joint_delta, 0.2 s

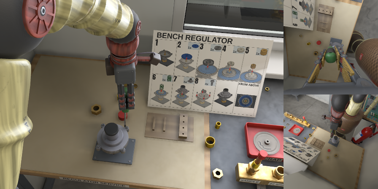R joints 13 -2 32 105 0 43 -114, 485 -100 254, 1 0 -100, -98 -18 -1, 30. Torso joints 257. Camera -37 -179 950, 61 4 -79, 7 -100 1

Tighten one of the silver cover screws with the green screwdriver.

R500499500501495499804491
